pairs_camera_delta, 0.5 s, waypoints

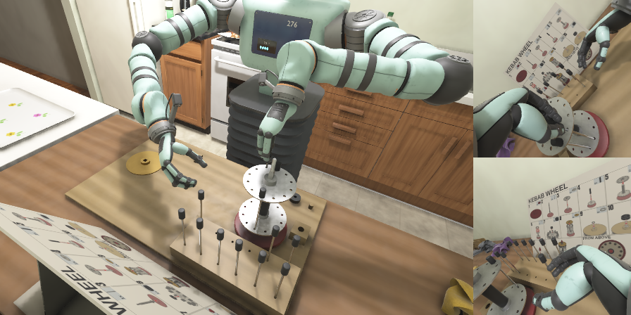R -90 34 573, 84 53 13, -35 70 -62, 40, tips 13 13 105, 18 66 105, 3 66 105. L 67 -9 557, -2 79 61, 48 -53 70, 5, tips 13 -31 105, 18 -46 105, 3 -51 106. Base. Camera 541, 7 -78 -62

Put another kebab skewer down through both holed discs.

R: position x=+0 y=+0 z=+0 rotation rx=+0.0 ry=+0.0 rz=+0.0 thumb thumb_x=-1 thumb_y=-1 thumb_z=+0 index index_x=+0 index_y=+1 index_z=+0 middle middle_x=+0 middle_y=+0 middle_z=+0 | L: position x=-2 y=+14 z=+10 rotation rx=+0.1 ry=+0.0 rz=+0.0 grip=-3 thumb thumb_x=+0 thumb_y=-2 thumb_z=-1 index index_x=+0 index_y=+0 index_z=+0 middle middle_x=+1 middle_y=+2 middle_z=+0 | base forward=+0 left=+1 turn_left=+0.0
